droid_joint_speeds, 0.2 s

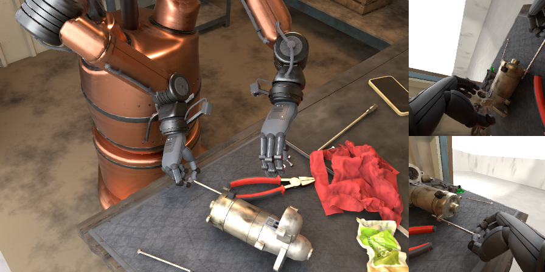R joints 25 51 31 122 44 -70 7, 541 -195 20, 60 22 -77, 34 -94 0, 0, tips 15 35 90, 16 47 91, 6 38 53, -8 36 47. L joints -28 63 -25 61 -109 -32 68, 682 -98 141, 44 -10 -89, -32 91 -26, 58, tips 12 -4 104, 18 -75 105, 3 -75 105, -10 -75 102. Torso joints 24. Camera 1033 -567 750, -56 46 -69, 63 78 0

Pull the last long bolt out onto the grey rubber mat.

[0.20, -0.22, -0.02, 0.56, -0.21, -0.14, 0.30, 0.99, 0.001, 0.007, -0.003, 0.000, 0.000, 0.000, 0.000, 0.000, 0.000, 0.000, 0.000, 0.000, 0.00, 0.00, 0.00, 0.00, 0.00, 0.00, 0.00, 0.27, 0.000, 0.000, 0.000, 0.000, 0.000, 0.000, 0.000, 0.000, 0.000, 0.000, 0.000, 0.000, 0.000]
